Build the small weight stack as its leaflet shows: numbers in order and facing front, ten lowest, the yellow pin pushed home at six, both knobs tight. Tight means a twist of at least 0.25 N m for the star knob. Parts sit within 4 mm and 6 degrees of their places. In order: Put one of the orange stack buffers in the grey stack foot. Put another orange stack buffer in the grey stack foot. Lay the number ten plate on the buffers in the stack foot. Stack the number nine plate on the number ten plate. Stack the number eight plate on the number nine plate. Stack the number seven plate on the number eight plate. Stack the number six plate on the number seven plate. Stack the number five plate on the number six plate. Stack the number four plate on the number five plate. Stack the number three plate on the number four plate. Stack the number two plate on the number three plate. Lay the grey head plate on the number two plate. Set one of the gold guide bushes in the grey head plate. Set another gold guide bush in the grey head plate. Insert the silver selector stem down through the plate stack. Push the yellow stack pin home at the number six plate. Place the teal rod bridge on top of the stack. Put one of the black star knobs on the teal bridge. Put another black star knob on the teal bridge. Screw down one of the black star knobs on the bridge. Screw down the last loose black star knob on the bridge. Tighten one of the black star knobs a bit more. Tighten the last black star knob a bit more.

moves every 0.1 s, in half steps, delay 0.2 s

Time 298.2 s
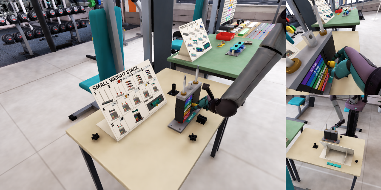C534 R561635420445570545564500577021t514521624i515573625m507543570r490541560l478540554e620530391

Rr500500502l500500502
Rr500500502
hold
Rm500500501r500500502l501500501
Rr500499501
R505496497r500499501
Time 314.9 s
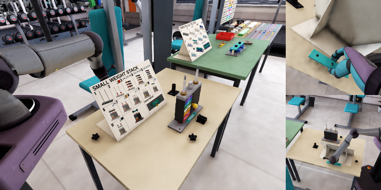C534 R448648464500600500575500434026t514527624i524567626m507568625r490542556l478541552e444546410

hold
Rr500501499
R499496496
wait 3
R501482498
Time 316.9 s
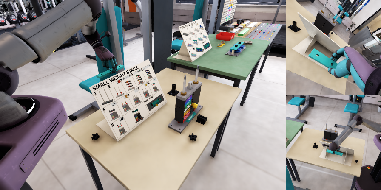C534 R448591463500600500575500434026t515527624i524567626m507567625r490543556l478542551e451507400

R600442464e531452451
R625468457e547470445
R643486449500498500500
R648494447
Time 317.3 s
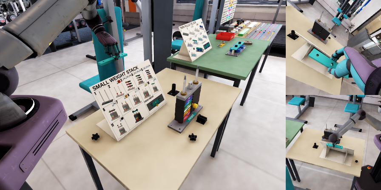C534 R460577459500600500575500434026t515527624i524567626m507567625r490543556l478542551e456497392

R650496447
R650496447
R650496447
R650496447
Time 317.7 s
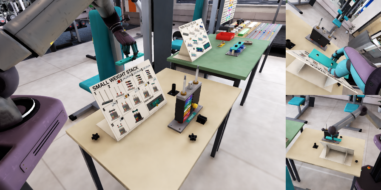C534 R485576451500600500576500435026t515527624i524567626m507567625r490543556l478542551e465495382

R648496447
R648496447
R648496447
R648496447
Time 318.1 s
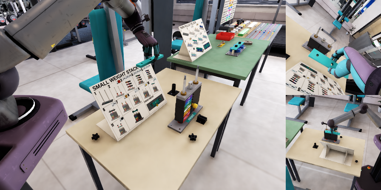C534 R511577442499600500576500435026t515527624i524567626m507567625r490543556l478542551e472497375

R646500448503500497500
R639502450t505540482m499481492
R620506457
R595508465503502497500
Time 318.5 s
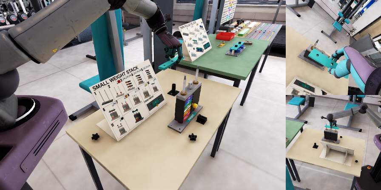C534 R536577434500600500576501435026t515527624i524567626m507567625r490543556l478542551e478504371

R562508478
R533506487
R512504493
hold
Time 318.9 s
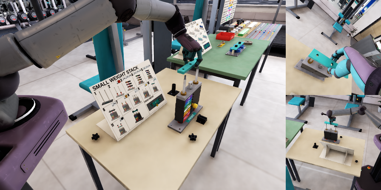C534 R552579428500600502575501434026t515527624i524567626m507567625r490543556l478542551e481510371

R499496498
hold
hold
hold
hold
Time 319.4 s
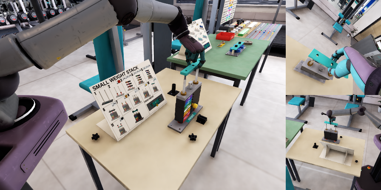C534 R553580428501600502575500434026t515527624i524567626m507567625r490543556l478542551e481510371

hold
hold
R494494498
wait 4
R497498497500498500500
R497502497
R497510497500496500500
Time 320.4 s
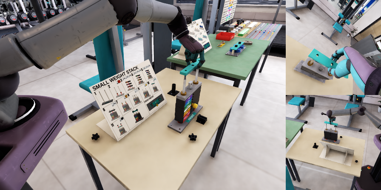C534 R553580428501600502575500434026t515527624i524567626m507567625r490543556l478542551e481510371

R497516497
R497518497
R497516497
R497512497
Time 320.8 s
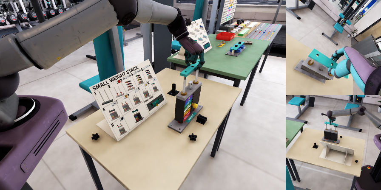C534 R553582428501600502576501435026t515527624i524567626m507567625r490543556l478542551e482510370

R497506497
R499502498
hold
hold
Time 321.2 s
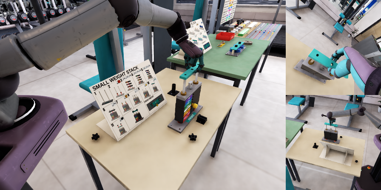C534 R553585428501600502577501436026t515527624i524567626m507567625r490543556l478542551e482512370

hold
hold
hold
hold
R497498497
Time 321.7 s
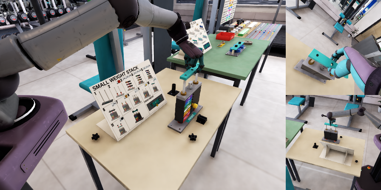C534 R553586428501600502577501436026t515527624i524567626m507567625r490543556l478542551e482512371

R497504497
R497510497
R497510497
R496506499
R496504499t503531488i497483495m499485494
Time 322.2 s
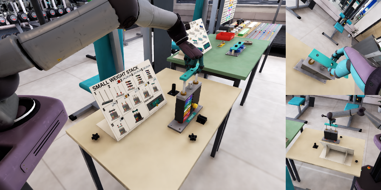C534 R553587428501600502577501436026t515527624i524567626m507567625r490543556l478542551e482513371

Rt501511497i499494498m499495498
Rt500499500i500501500m500501500
Rt500497500i500503500m500503500
Rt500495500i500505500m500505500
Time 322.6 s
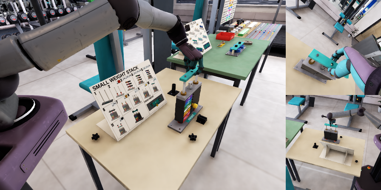C534 R553588428501600502576500436028t515525624i524568626m507568625r490543556l478542551e482513371

Rt500491500i500509500m500509500r500500503l501498502
R499498498t500493500i500506500m500507500r500499503l501498505
Rt500497500i500503500m500502500r500498507l500499504
Ri499499500r500499504l500499503
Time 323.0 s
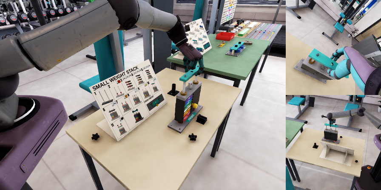C534 R553588428501600502577500436041t515519624i524575626m507575625r490542557l478541552e482513371

Rt500501500l500500502
Rr500500502
Rl500500502
Rr500500502
Rr500500502l500500502
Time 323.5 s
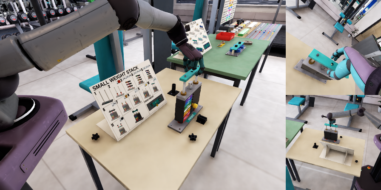C534 R553588428501600502577501436043t515518624i523575626m507575625r490541563l478539557e482513371

hold
R497494497r500500502l501500501
R497486497r500499501
R491472495501498498500
R477458491500496500500
R452446484500494500500t500495500i500505500m499505500
